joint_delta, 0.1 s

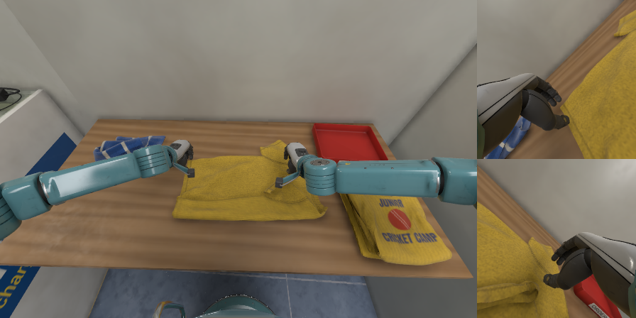R joints 76 42 -105 108 5 -65 99, 545 -170 70, 31 0 -95, 95 0 31, 33, tips 15 23 124, 21 71 125, 4 71 125. L joints 61 42 -81 100 17 -56 71, 561 178 55, 18 -2 -98, -98 8 -18, 33, tips 15 -23 125, 21 -71 125, 4 -71 125. Torso joints 328. Base. Head 0 50. Camera 138 0 580, 64 0 -77, 0 -100 0

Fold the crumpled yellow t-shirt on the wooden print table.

R516485509460554530468501t500499500i500500500m500500500 L512488500475538500481500t500500500i501501500m500501500
